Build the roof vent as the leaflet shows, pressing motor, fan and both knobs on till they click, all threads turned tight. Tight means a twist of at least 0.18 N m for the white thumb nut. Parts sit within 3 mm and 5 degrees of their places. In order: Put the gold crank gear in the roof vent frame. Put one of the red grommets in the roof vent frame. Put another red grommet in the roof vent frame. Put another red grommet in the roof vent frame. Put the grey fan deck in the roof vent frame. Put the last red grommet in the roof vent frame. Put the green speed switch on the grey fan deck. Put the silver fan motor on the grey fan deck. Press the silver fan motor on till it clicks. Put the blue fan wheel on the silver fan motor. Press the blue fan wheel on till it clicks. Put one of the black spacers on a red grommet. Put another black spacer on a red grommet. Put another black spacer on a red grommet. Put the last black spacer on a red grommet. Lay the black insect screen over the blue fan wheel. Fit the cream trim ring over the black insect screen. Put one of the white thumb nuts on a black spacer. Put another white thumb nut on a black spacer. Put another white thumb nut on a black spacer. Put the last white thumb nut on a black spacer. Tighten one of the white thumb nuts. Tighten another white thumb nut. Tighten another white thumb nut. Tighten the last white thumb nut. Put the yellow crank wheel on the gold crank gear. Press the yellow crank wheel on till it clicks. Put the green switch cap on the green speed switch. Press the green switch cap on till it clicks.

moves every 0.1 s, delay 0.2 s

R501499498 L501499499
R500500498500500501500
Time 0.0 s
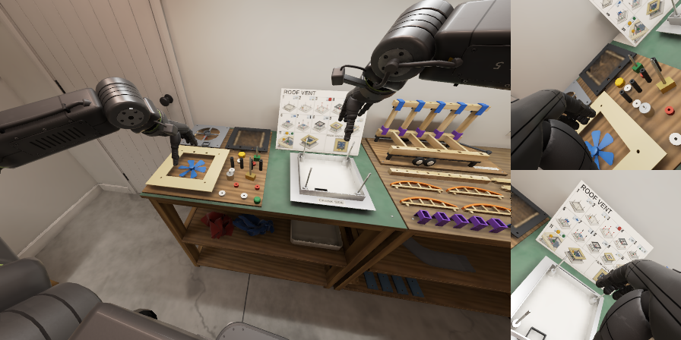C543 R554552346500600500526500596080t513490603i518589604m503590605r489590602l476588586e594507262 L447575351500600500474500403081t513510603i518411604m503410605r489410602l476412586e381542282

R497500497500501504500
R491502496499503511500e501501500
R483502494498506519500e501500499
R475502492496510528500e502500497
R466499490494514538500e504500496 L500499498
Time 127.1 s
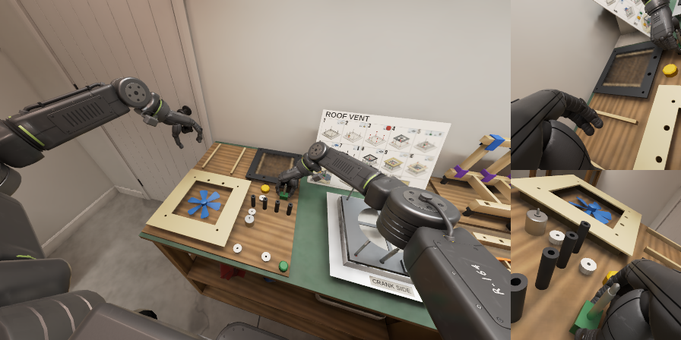C543 R526628354493597475404500526014t513521605i513559605m505536560r492534554l482533549e571570292 L444580370501600500423501436047t512490605i520431605m506431605r491466556l482467549e388544293

R501493498r500500498l500500498
R502485496500501500500t501515496m500500497r500500498l500500498
R508474488
R515464478m500500498r500500498l500500498
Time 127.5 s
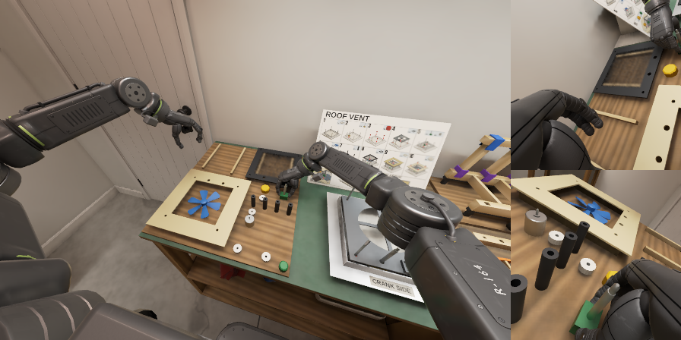C543 R526627354493597475404500527013t513521605i514559605m505536557r492534551l483533547e572570292 L444580370501600500423501436047t512490605i520431605m506431605r491466556l482467549e388544293

R524456466500500501500m500500498r500500498e556473479
R530451457e561468472
R534448451
R536447449499499501500m500501499r500501499l500501499
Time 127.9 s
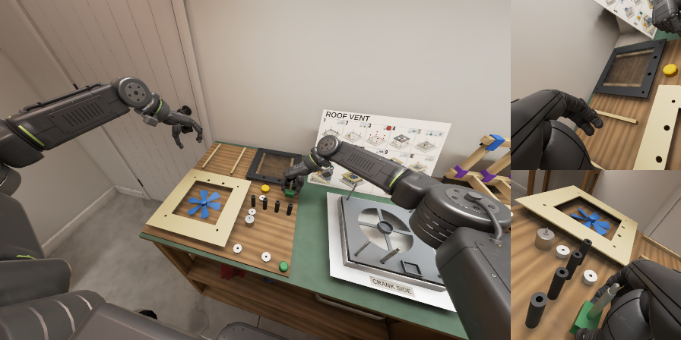C543 R531617348493597476404500528013t513521605i514559605m505536554r492534549l482533545e583565288 L444580370501600500423501436047t512490605i520431605m506431605r491466556l482467549e388544292

R536446448
R536447449
R534449451499499500500
R532454455r499501499l500501499e531478461
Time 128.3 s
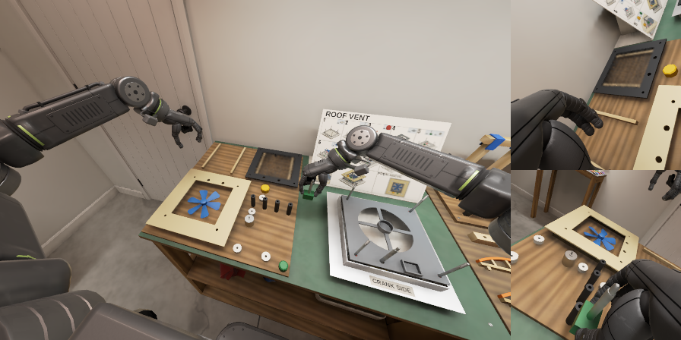C543 R541600333493597476404500527014t513521605i514559605m505537553r492534548l482534544e601555277 L443579370501600500423501436047t512490605i520431605m506431605r491466556l482467549e388544293

R526462463e523482468
R520471472
R512482482
hold
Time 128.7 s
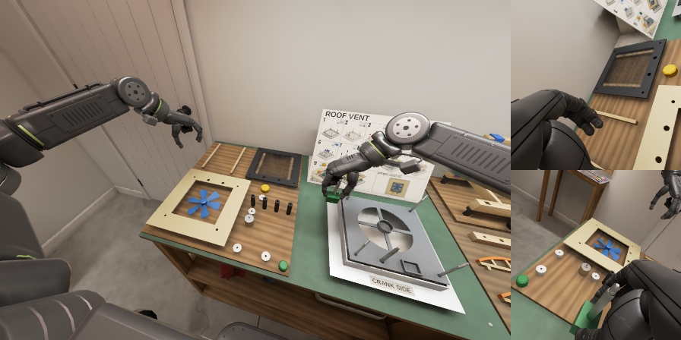C543 R551587321493597476404500527014t513521605i514559605m505537553r491535547l482535543e613548264 L443579370501600500423501436047t512490605i520431605m506431605r491466556l482467549e388544293

hold
hold
hold
B500499500
B497493500
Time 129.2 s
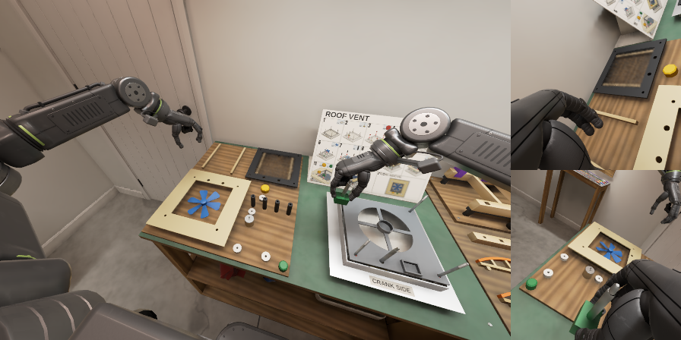C543 R553584317493597475404500527014t513521605i514559605m505537553r491535547l482535543e615546260 L444580370501600500423500436047t512490605i520431605m506431605r491466556l482467549e388544293

B493481500
B488467500
B484455499
R506499496 B480446499
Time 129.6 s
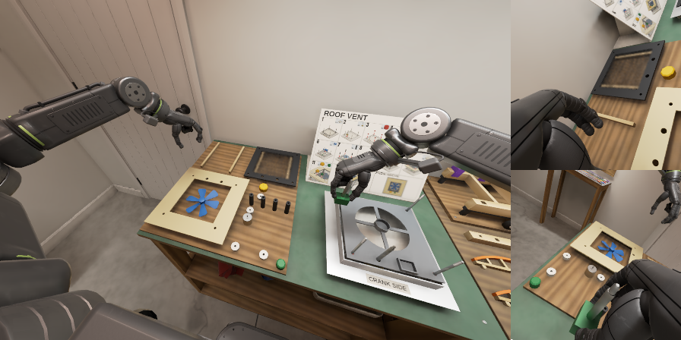C543 R554584317494596474404501527014t513521605i514559605m505537553r491535547l482535543e618546258 L445580370501600500423501436047t512490605i520431605m506431605r491466556l482467549e390544291

B478441499
Rt503515496i501485496r500501500 B478440499
B479443499
B481449499
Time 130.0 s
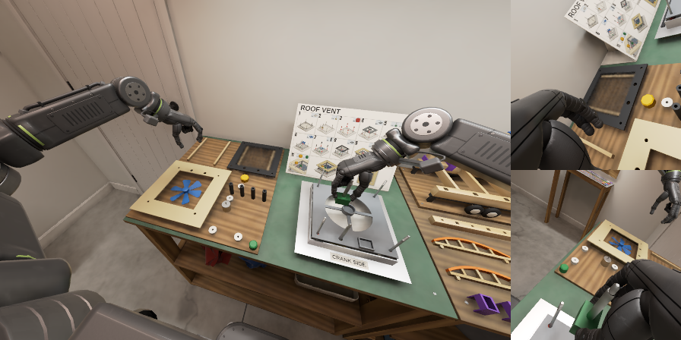C543 R553584317493597475404500527014t513521605i514559605m505537553r491535547l482535543e615546260 L444579370500600500423500436047t512490605i520431605m506431605r491466556l482467549e387544293

B484459499
B489471499
B494484500
Rt500515496
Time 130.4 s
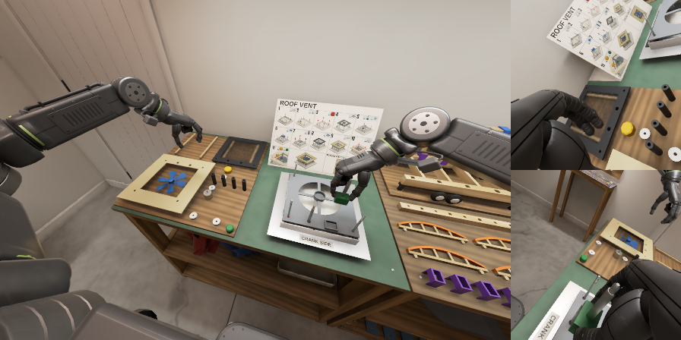C543 R552584318493597475404499527014t514521605i513558605m505537553r491536547l482535543e612546262 L443579371500600500423500436047t512490605i520431605m506431605r491466556l482467549e385544295

hold
hold
hold
hold
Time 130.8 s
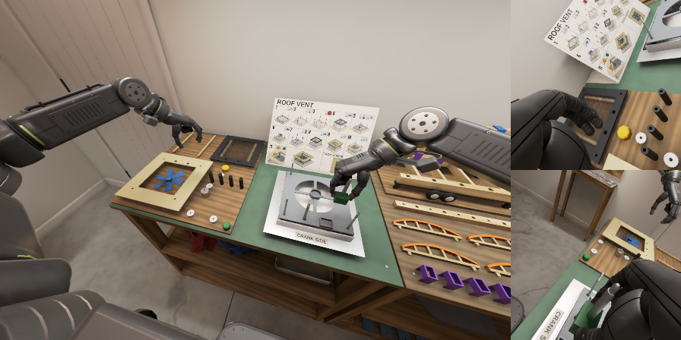C543 R553584318493596475404500527014t514521605i513559605m505537553r491536547l482535543e615546260 L443580371501600500423500436047t512490605i520431605m506431605r491466556l482467549e388544293

hold
hold
hold
hold
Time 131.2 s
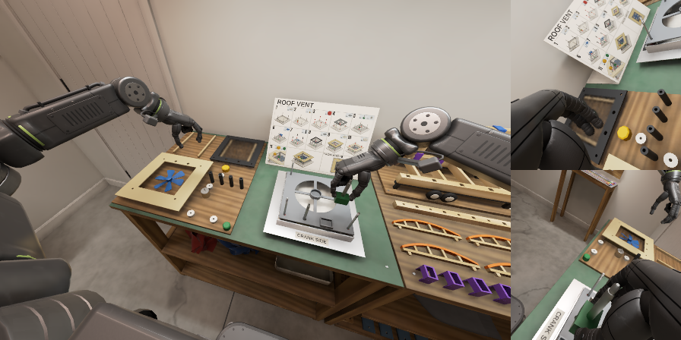C543 R553584318493597475404500527014t514521605i513559605m505537553r491536547l482535543e615546260 L443579370500600500423501436047t512490605i520431605m506431605r491466556l482467549e387544293

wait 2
R501498498
R500500499
R499519500
R498541500
